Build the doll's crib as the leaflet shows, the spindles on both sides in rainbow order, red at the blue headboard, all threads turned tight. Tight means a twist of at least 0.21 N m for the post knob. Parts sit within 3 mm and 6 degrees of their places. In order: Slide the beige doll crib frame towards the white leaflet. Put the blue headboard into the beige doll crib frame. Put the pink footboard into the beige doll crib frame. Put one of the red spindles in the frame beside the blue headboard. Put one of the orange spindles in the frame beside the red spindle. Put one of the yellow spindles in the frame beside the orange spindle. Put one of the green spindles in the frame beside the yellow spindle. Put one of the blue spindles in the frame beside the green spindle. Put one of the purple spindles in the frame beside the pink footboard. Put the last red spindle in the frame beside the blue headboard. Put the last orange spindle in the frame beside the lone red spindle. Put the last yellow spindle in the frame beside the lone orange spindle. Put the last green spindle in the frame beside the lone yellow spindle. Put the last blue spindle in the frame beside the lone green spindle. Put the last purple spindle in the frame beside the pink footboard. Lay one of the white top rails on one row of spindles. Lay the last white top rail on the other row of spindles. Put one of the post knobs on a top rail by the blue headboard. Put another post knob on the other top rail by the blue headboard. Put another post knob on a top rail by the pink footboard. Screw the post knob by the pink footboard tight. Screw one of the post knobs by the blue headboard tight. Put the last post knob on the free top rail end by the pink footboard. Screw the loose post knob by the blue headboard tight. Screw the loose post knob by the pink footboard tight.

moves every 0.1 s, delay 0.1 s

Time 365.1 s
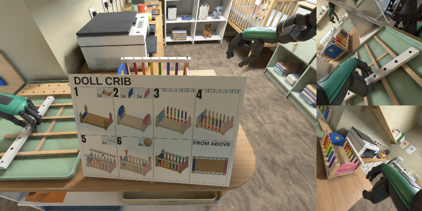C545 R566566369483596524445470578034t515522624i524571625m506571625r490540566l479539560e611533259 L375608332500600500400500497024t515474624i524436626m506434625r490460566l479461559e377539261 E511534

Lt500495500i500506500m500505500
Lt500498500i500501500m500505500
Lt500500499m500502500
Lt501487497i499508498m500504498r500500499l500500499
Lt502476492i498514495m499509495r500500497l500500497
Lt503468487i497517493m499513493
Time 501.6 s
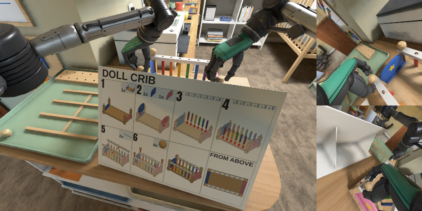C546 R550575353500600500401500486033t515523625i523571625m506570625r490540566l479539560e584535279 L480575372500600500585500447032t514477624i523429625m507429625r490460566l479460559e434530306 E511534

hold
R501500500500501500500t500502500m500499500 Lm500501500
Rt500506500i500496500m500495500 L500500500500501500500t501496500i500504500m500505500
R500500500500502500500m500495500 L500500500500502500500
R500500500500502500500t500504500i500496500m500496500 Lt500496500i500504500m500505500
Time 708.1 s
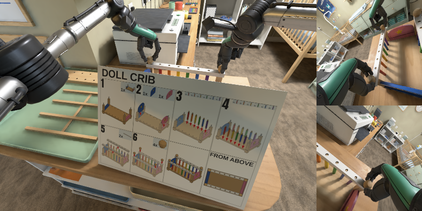C546 R557575371499600499539501592020t513530624i524563625m507565625r490541557l478541552e589518274 L488575391500600500406500465021t515471624i524436625m506434625r490457556l478458551e441535307 E511534

R500499501500536499500t506529488i498486495m499485493r500501499
R501499500500516499500t508533486i498485495m499482492r500502499
Rt510533486
Rt511532486i497487495
Rt511531487m498483492
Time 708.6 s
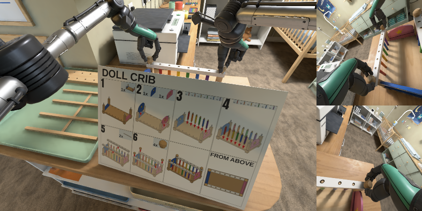C546 R557575372499600500566500575019t511530624i524562625m507566625r490543556l478542551e582518278 L488575391500600500406500465021t515471624i524436625m506434625r490457556l478458551e441535307 E511534

Rt506518495i498493498m499490497
Rt500502500i500499500m500499500
R501500500500499500500t499499500i501500500m501501500
Rt500499500i500501500m500501500
R500500500500498500500t500499499i500502499m500502499
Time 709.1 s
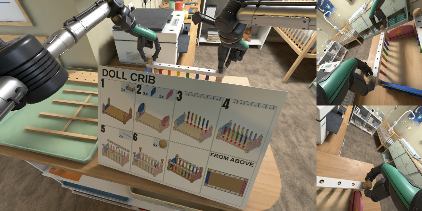C546 R557575372500600500565500576024t511527624i525564625m507567625r490543556l478542551e582518278 L488575391500600500406500465021t515471624i524436625m506434625r490457556l478458551e441535307 E511534

Rt500499500i500503500m500503500
R500500500500489500500t502495500i500506500m500505500r500499502l500499501e508495495
R500500500500470500500t503495500m500502500r500498506l501498505
R500500499500454501500t503497500i499503500m499501500r500499504l500499503
R501500499500447501500t502500500i499501500r500499506l501499505
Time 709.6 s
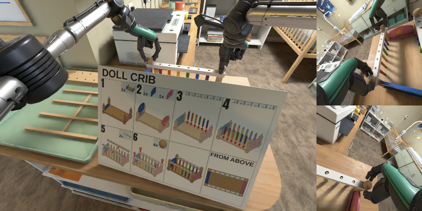C546 R557575372500600499534501594034t513522624i524570625m507571625r490542560l478540555e590518274 L488575391501600500406500465021t515471624i524436625m506434625r490457556l478458551e441535307 E511534

R501500499500455501500r500499505l500499504
R501499500501474501500t501501500r500498503l501499503e513507492
Rr500500502l500500502
Rr500500501
R499500500500500500500l500500501
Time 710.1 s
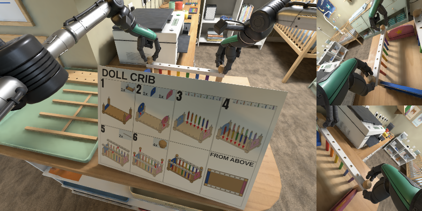C546 R557575371500600500494500600033t515523624i524570625m506571625r490540566l478539559e596522271 L488575391500600500406500465021t515471624i524436625m506434625r490457556l478458551e441535307 E511534

Rt500502500i500499500m500498500
Rt500507500i500493500m500493500
R499500500500501500500t500504500i500497500m500497500
R499500500500502500500t501514497i499494499m500494498r500500499l500500498
R500500500500502500500t503527490i498488496m499488495r500500497
R500499501500502500500t505537483i498482493m499482492l501500497
